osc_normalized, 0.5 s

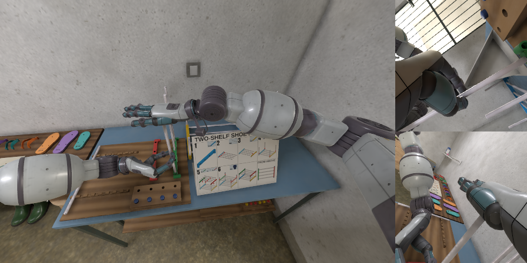R 572 101 325, 16 44 -88, 29 84 47, 35, tips 73 128 92, 37 177 119, 6 190 126. L 561 72 184, 60 -80 2, 80 60 1, 7, tips 21 -45 152, 29 -72 154, 6 -72 154. Base. Head -7 43. Camera 174 -10 690, 72 -9 -69, -12 -99 0

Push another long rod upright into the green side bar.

[0.002, 0.001, -0.145, 0.000, 0.000, 0.000, 0.42, 0.000, 0.000, 0.000, 0.000, 0.000, 0.000, 0.000, 0.000, 0.000, -0.001, 0.000, -0.003, 0.000, 0.000, 0.000, 0.82, -0.010, 0.098, 0.028, 0.001, -0.073, 0.020, -0.001, -0.045, 0.013, 0.000, 0.000, 0.000, 0.000, 0.000]
